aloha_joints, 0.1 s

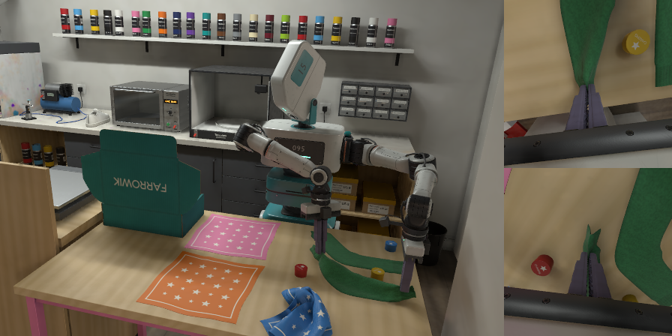R joints 108 -12 -112 75 -72 65 -133, 445 144 50, 14 10 -99, -58 82 0, 4. L joints 99 45 -108 57 -79 84 -79, 579 409 49, 0 0 -100, -100 0 0, 3. Torso joints 318. Base. Camera 1704 224 747, -92 -24 -32, -27 96 4
[1.732, 0.783, -1.880, 1.002, -1.373, 1.470, -1.376, 0.03, 1.893, -0.207, -1.947, 1.306, -1.260, 1.132, -2.329, 0.04, 0.318, 0.000, 0.000, 0.000]

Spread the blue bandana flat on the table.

[1.784, 0.785, -1.867, 1.006, -1.370, 1.533, -1.374, 0.01, 1.937, -0.195, -1.902, 1.305, -1.228, 1.187, -2.341, 0.05, 0.318, 0.000, 0.000, 0.000]
